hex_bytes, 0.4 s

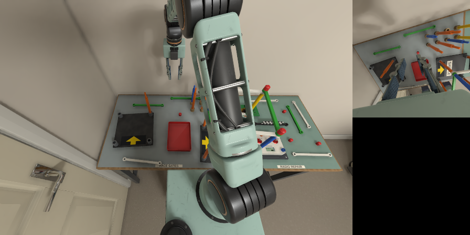R -9 518 599, 0 100 0, 100 0 -1, 38. Base. Head 0 57. Camera 809, 0 84 54, 100 0 0

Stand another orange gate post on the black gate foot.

8B5C927A4800800800BA2800800800800800
